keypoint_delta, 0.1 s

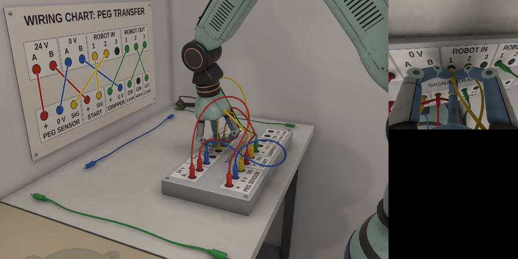R 62 376 874, 18 98 12, 81 -22 54, 8, tips 0 -12 133, 10 5 132, -10 6 132. Base. Camera 436, 0 36 93, 100 1 0

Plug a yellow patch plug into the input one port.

R501507501506499504494502496t500510494i488494492m510494493
